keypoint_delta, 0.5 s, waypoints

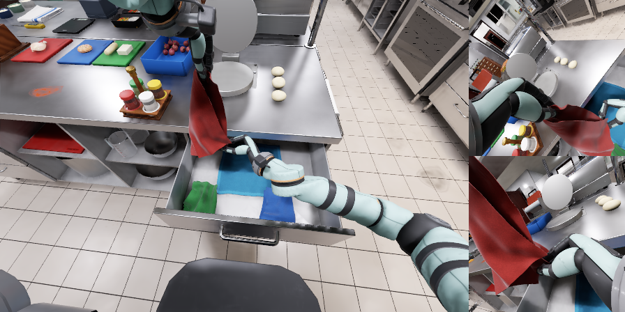R -38 408 319, -96 24 16, 16 0 99, 0, tips 12 33 105, 18 40 105, 2 39 106. L -63 198 339, 0 100 1, -28 1 -96, 0, tips 12 -35 105, 18 -45 105, 4 -43 105. Base. Head 6 46. Camera 1324, -1 82 57, 100 2 0

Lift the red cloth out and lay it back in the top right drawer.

R520467505511536491509534491t503520492i498488494m502494496 L497503501499499501500499501t502482492i499511495m500506497 B500500500 E501500
